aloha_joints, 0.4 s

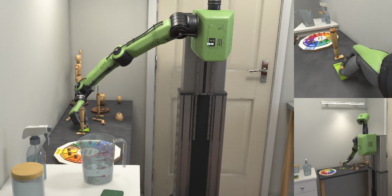R joints -41 55 28 59 107, 106 -636 24, 36 44 -82, 76 -65 -2, 2, tips 15 33 124, 16 57 126, 7 43 71, -10 40 63. Torso joints 788. Base. Camera 1864 -405 651, -96 5 -26, 4 100 2
[-0.707, 0.959, 0.491, 1.034, 1.866, 0.02, 0.015, 0.033, 0.124, 0.016, 0.057, 0.126, 0.007, 0.043, 0.071, -0.010, 0.040, 0.063, 0.788, 0.000, 0.000, 0.000]

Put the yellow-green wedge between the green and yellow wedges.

[-0.757, 1.049, 0.489, 1.013, 1.770, 0.00, 0.017, 0.046, 0.120, 0.018, 0.044, 0.121, 0.007, 0.043, 0.067, -0.010, 0.040, 0.059, 0.788, 0.000, 0.000, 0.000]
